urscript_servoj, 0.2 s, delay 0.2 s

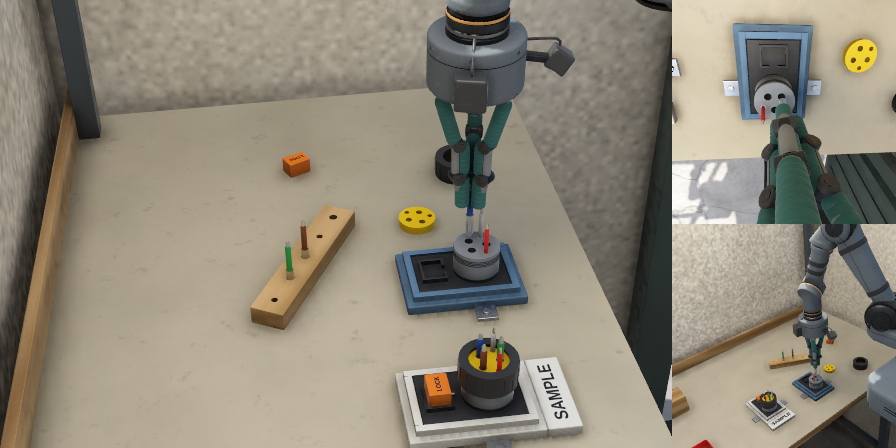R joints -3 -18 23 141 -5 19 -28, 445 91 976, 0 0 -100, 69 -72 0, 5. Torso joints 856. Camera 674 1090 1677, -6 -81 -59, -99 11 -4
servoj([-0.0479, -0.3056, 0.3988, 2.4561, -0.0928, 0.3331, -0.4850])
rq_move(246)
set_torso([0.856])

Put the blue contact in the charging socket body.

servoj([-0.0494, -0.3035, 0.4875, 2.4679, -0.0683, 0.2165, -0.4504])
rq_move(255)
